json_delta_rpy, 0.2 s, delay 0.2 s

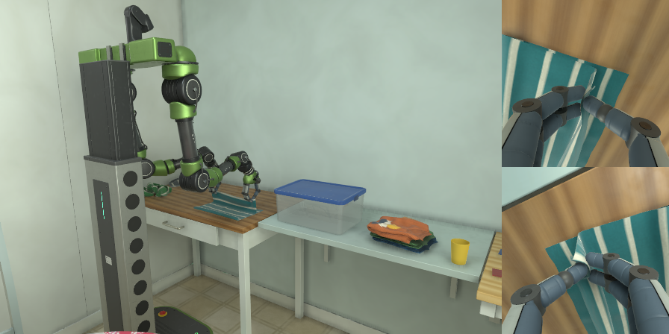R 535 -183 855, 0 0 -100, -97 25 0, 0, tips 0 -7 142, 12 8 144, -12 9 145. L 538 94 854, 0 -1 -100, 98 20 0, 0, tips 0 6 141, 12 -8 144, -12 -9 144. Base. Camera -864 -1376 1400, 75 64 -20, 65 -76 -2

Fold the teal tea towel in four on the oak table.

{"right": {"position": {"x": -27.9, "y": -0.2, "z": 24.5}}, "left": {"position": {"x": -27.9, "y": 0.5, "z": 24.5}}}
